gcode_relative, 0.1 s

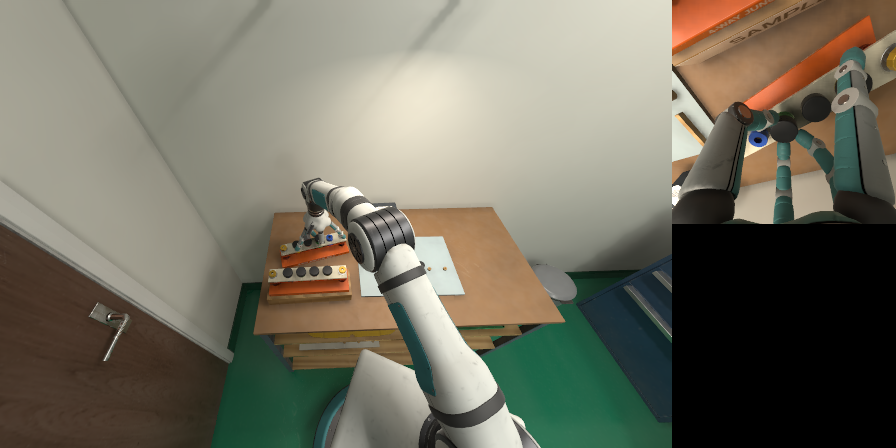R 536 514 958, 0 0 -100, 76 65 0, 29, tips 0 -23 146, 95 -31 143, 13 18 146, -13 17 146, -96 -32 142. Base. Camera 14 220 1738, 60 25 -76, 39 -92 0

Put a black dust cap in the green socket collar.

G91 G1 X0.2 Y-0.3 Z-1.9 A0.0 B0.0 C0.0 S14.1
